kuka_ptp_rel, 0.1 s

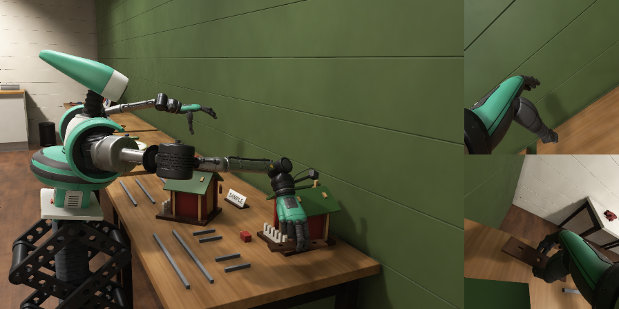R joints 110 63 -111 72 62 -90 116, 548 -571 76, 9 -2 -100, -25 -97 0, 33, tips 15 22 124, 24 70 126, 6 70 125, -10 42 56, -22 41 51. L joints 116 81 -91 119 54 -44 48, 593 280 290, 54 -8 -84, -83 12 -55, 96, tips 15 18 120, 21 -111 122, 4 -111 123, -13 -112 119, -28 -109 99. Torso joints 195. Base. Camera -85 -1433 576, 42 88 -23, 90 -43 2

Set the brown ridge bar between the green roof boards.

R: PTP_REL {A1 1.53, A2 -0.68, A3 1.32, A4 -0.16, A5 -0.20, A6 -2.26, A7 -1.53}
R: GRIP(18.0)
L: PTP_REL {A1 -0.02, A2 -0.04, A3 -0.01, A4 -0.05, A5 0.00, A6 0.02, A7 0.00}
